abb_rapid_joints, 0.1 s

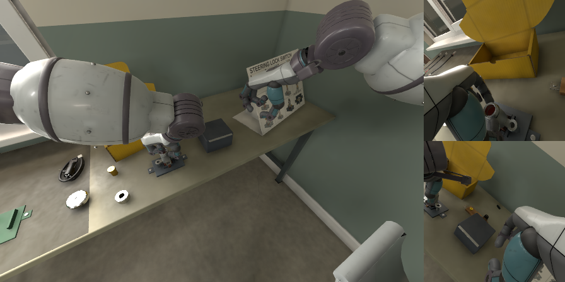R joints 142 93 -92 139 80 -68 35, 541 -348 202, 1 0 -100, 97 25 1, 13, tips 24 35 133, 26 82 135, 9 54 92. L joints 139 14 -111 116 71 -101 152, 639 -45 59, 7 -2 -100, -64 -77 -3, 17, tips 23 -33 132, 26 -84 136, 9 -56 79. Torso joints 284. Base. Camera 249 -37 485, 63 -32 -71, -46 -89 0
T_ROB_R: MoveAbsJ [142.3,92.7,-92.5,138.8,79.5,-68.2,34.7], vmax, fine, tool0;
T_ROB_R: g_MoveTo 12.8;
T_ROB_R: Set_thumb [24.2,34.9,133.2];
T_ROB_R: Set_index [25.7,81.7,135.4];
T_ROB_R: Set_middle [8.8,54.3,92.4];
T_ROB_L: MoveAbsJ [138.5,14.4,-110.8,116.2,71.4,-101.3,152.4], vmax, fine, tool0;
T_ROB_L: g_MoveTo 16.8;
T_ROB_L: Set_thumb [22.9,-33.0,131.7];
T_ROB_L: Set_index [26.3,-84.4,135.6];
T_ROB_L: Set_middle [8.8,-56.1,78.6];
Set_torso [284.2];
Set_base [0.0,0.0,0.0];

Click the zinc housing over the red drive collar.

T_ROB_R: Set_thumb [24.3,34.2,133.1];
T_ROB_R: Set_index [25.5,82.1,135.0];
T_ROB_R: Set_middle [8.8,54.2,91.9];
T_ROB_L: MoveAbsJ [138.5,14.4,-110.8,116.2,71.4,-101.3,152.5], vmax, fine, tool0;
T_ROB_L: g_MoveTo 22.5;
T_ROB_L: Set_thumb [23.0,-29.5,131.6];
T_ROB_L: Set_index [26.4,-87.2,135.7];
T_ROB_L: Set_middle [8.8,-56.1,78.5];
Set_base [0.0,-0.1,0.0];
